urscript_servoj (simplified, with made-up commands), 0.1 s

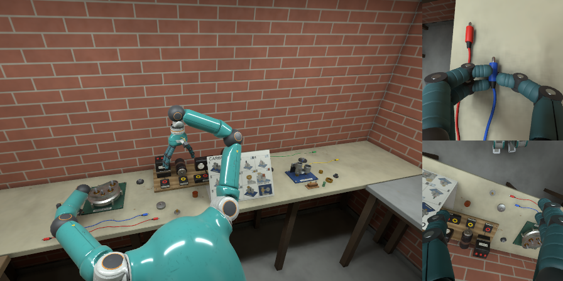R joints 162 72 -83 97 140 -115 -20, 331 -169 413, 0 0 -100, 0 100 0, 126, tips 0 -75 146, 12 74 147, -12 74 147. L joints 106 46 -92 49 -108 93 1, 662 372 12, 1 58 -81, 89 -37 -26, 5, tips 0 13 129, 12 -8 130, -12 -10 131. Torso joints 417. Base. Camera -449 237 971, 71 -54 -46, -60 -80 1
right: servoj([2.8206, 1.2573, -1.4536, 1.6871, 2.4448, -2.0091, -0.3447])
right: rq_move(0)
right: set_thumb([0.000, -0.075, 0.146])
right: set_index([0.012, 0.074, 0.147])
right: set_middle([-0.012, 0.074, 0.147])
left: servoj([1.8548, 0.7972, -1.6008, 0.8605, -1.8883, 1.6200, 0.0168])
left: rq_move(244)
left: set_thumb([0.000, 0.013, 0.129])
left: set_index([0.012, -0.008, 0.130])
left: set_middle([-0.012, -0.010, 0.131])
set_torso([0.417])
set_base([0.000, 0.000, 0.0000])

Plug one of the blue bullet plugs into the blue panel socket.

left: servoj([1.8724, 0.8070, -1.5978, 0.8689, -1.8842, 1.6374, 0.0096])
left: rq_move(251)
left: set_thumb([0.000, 0.012, 0.129])
left: set_middle([-0.012, -0.007, 0.130])
